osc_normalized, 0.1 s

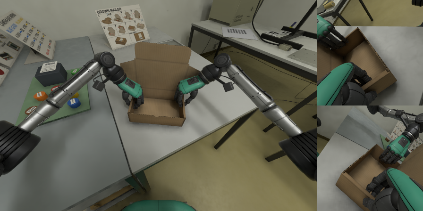R 554 -109 789, -2 9 -100, -10 99 10, 3, tips 16 36 123, 22 55 125, 3 53 125, -12 50 122, -27 51 110. L 551 122 778, 1 19 -98, 9 98 19, 4, tips 16 -39 122, 20 -58 124, 4 -58 123, -12 -58 120, -28 -58 109. Base. Head 0 34. Camera 195 3 1186, 66 0 -75, 0 -100 0

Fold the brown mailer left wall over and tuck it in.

[0.000, 0.000, 0.000, 0.000, 0.000, 0.000, 1.00, 0.000, 0.000, 0.000, 0.000, 0.000, 0.000, 0.000, 0.000, 0.000, 0.000, 0.000, 0.000, 0.000, 0.000, 0.000, 0.000, 0.000, 0.000, 0.000, 0.000, 0.000, 1.00, 0.000, 0.000, 0.000, 0.000, 0.000, 0.000, 0.000, 0.000, 0.000, 0.000, 0.000, 0.000, 0.000, 0.000, 0.000, 0.000, 0.000, 0.000, 0.000, 0.000]
